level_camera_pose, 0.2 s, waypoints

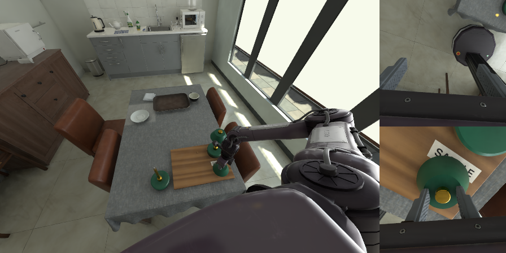R 201 742 337, 0 100 0, 68 0 73, 42. L -477 230 -44, 0 100 0, 90 0 43, 110. Base. Head -26 49. Camera 808, 0 75 66, 100 0 0
R550686334500600500568500573042 L381557239500600500590500543110 B500500500 E500500

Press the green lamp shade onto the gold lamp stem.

R550686334500600501568500573002
